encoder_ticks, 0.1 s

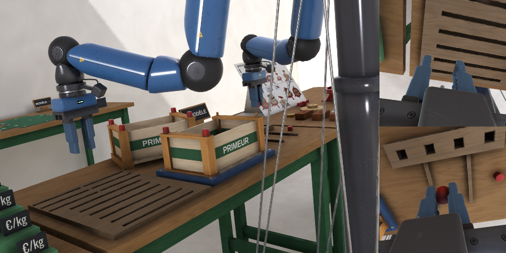R joints 25 10 89 0 -99 -26, 463 -396 125, 1 -1 -100, 1 -100 1, 19. L joints 31 5 105 0 -110 -30, 407 411 174, 0 0 -100, 2 -100 0, 34. Torso joints 831. Base. Camera -489 938 383, 69 -70 -19, -72 -68 -13
2332,2166,3062,2045,921,1754,19,2399,2107,3239,2047,797,1707,34,831,0,0,2048

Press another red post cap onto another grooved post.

2266,2149,3140,2047,856,1821,0,2399,2107,3238,2048,797,1707,34,831,0,0,2048
